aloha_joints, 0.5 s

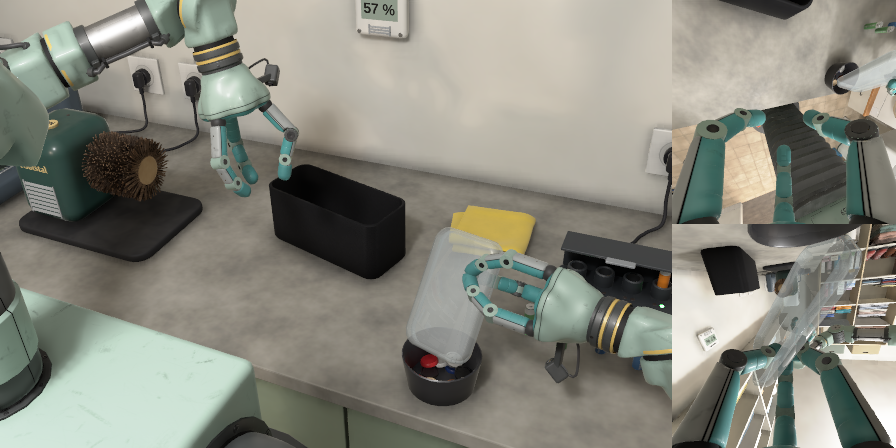R joints 57 54 -68 87 -29 57 12, 548 -151 167, 20 98 -1, -79 17 58, 0, tips 0 -9 145, 5 5 146, -5 5 146. L joints 100 33 -82 75 -109 119 -59, 554 153 243, -10 -30 -95, 43 -87 23, 50, tips 0 33 146, 28 -16 146, -28 -17 146. Torso joints 391. Camera -161 -340 725, 74 39 -55, 44 -90 -6
[1.744, 0.570, -1.433, 1.310, -1.895, 2.076, -1.024, 0.35, 0.000, 0.033, 0.146, 0.028, -0.016, 0.146, -0.028, -0.017, 0.146, 0.994, 0.943, -1.193, 1.513, -0.499, 0.993, 0.208, 0.00, 0.000, -0.009, 0.145, 0.005, 0.005, 0.146, -0.005, 0.005, 0.146, 0.391]

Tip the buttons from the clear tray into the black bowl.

[1.602, 0.589, -1.266, 1.301, -1.824, 2.022, -0.351, 0.35, 0.000, 0.033, 0.146, 0.029, -0.017, 0.146, -0.028, -0.017, 0.146, 1.006, 0.938, -1.192, 1.515, -0.532, 0.971, 0.182, 0.22, 0.000, 0.016, 0.128, -0.024, -0.015, 0.117, 0.024, -0.014, 0.117, 0.391]
